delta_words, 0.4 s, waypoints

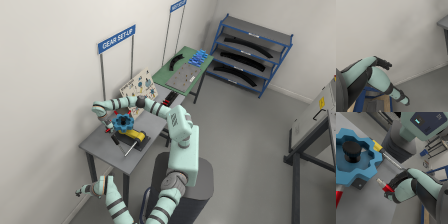R -243 1146 937, -17 97 19, 79 25 -55, 13, tips 13 29 104, 17 54 104, 4 54 105. L -229 1056 435, 0 100 0, 99 0 -12, 81, tips 13 10 103, 18 -89 104, 3 -89 105. Base. Camera 1301, 11 69 71, 99 -15 0

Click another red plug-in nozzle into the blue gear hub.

R right 3 down 24 away 1 tipnear 1 cw 3 tipleft 1 close 13t501521491i501489497m500490496 L right 0 B500500500
